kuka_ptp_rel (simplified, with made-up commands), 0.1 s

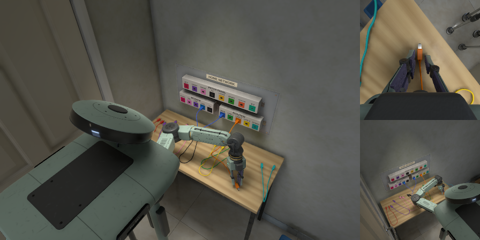R joints -31 80 83 115 -96 -90 48, 579 -247 37, -19 -20 -96, -74 68 0, 23. Torso joints 588. Base. Camera -167 -499 1123, 59 48 -65, 59 -81 -6

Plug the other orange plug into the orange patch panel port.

PTP_REL {A1 0.03, A2 -0.26, A3 0.34, A4 -0.13, A5 0.37, A6 0.19, A7 0.14}
